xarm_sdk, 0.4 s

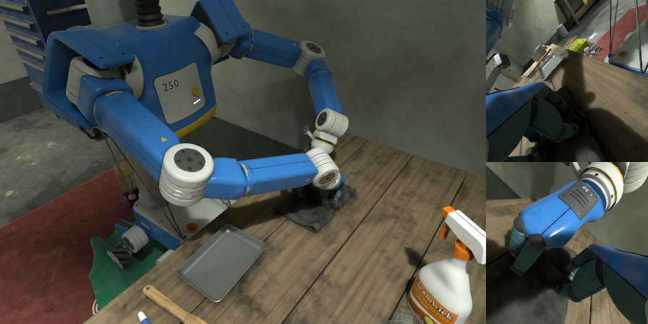R 545 132 22, 0 1 -100, 9 100 1, 9, tips 16 31 125, 21 55 126, 4 56 125. L 459 131 21, 0 -1 -100, 9 100 -1, 10, tips 15 -29 124, 21 -54 125, 4 -54 125. Base. Camera 809 -556 685, -53 62 -58, 79 61 -6
right.set_servo_cartesian([545.0, 131.7, 21.5, 179.7, 0.1, 174.8])
right.set_gripper_position(84)
right.move_thumb(15.7, 31.0, 124.6)
right.move_index(21.2, 54.9, 125.9)
right.move_middle(4.4, 56.1, 125.3)
left.set_servo_cartesian([458.6, 130.7, 20.7, -179.6, 0.2, 174.9])
left.set_gripper_position(91)
left.move_thumb(14.7, -28.8, 124.4)
left.move_index(20.8, -53.9, 125.4)
left.move_middle(3.7, -54.3, 125.2)
base.move(0.0, 0.0, 0.0)

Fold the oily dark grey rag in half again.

right.set_servo_cartesian([545.9, 139.1, 88.9, 176.6, 0.2, 175.1])
right.set_gripper_position(0)
right.move_thumb(15.3, 35.0, 123.9)
right.move_index(20.9, 52.8, 124.9)
right.move_middle(4.5, 53.8, 124.2)
left.set_servo_cartesian([458.3, 140.9, 86.9, -183.5, 0.2, 174.9])
left.set_gripper_position(0)
left.move_thumb(14.8, -32.8, 123.7)
left.move_index(20.8, -51.5, 124.8)
left.move_middle(3.7, -53.2, 125.0)
base.move(0.2, 0.1, 0.0)
